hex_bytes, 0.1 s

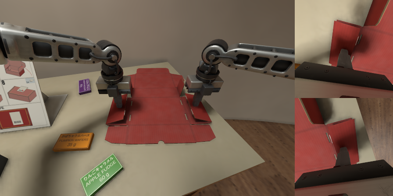R 200 338 347, 1 100 0, 100 -1 3, 0. L -115 337 339, 0 100 0, 100 0 2, 0. Base. Head -10 42. Camera 377, 0 67 75, 100 0 0

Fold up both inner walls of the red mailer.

7FE7F3803800800800FF57FF80D803800800800FF6800800800800800
